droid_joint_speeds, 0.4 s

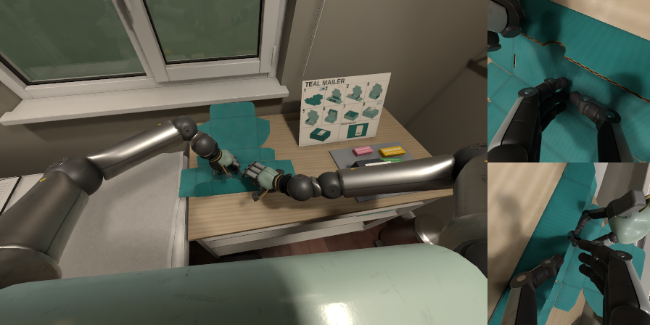R joints 69 56 -116 128 5 -36 70, 466 -64 74, 57 55 -62, 44 43 79, 23, tips 0 -17 143, 23 23 146, 0 23 146, -23 23 146. L joints 61 28 -76 91 -66 -20 72, 538 12 23, 13 -36 -93, -32 87 -38, 4, tips 0 11 144, 23 -10 147, 0 -11 147, -23 -10 147. Torso joints 734. Base. Head -5 55. Camera 125 -8 670, 57 -5 -82, -9 -100 0

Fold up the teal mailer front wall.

[0.01, 0.10, -0.06, 0.25, 0.08, -0.15, -0.11, 0.72, 0.000, -0.016, 0.002, 0.000, 0.000, 0.000, 0.000, 0.000, 0.000, 0.000, 0.000, 0.000, 0.00, 0.00, 0.00, 0.01, 0.00, 0.00, 0.00, 0.81, 0.000, 0.000, 0.000, 0.000, 0.000, 0.000, 0.000, 0.000, 0.000, 0.000, 0.000, 0.000, 0.000, 0.000, 0.000, 0.000, 0.00, 0.00]
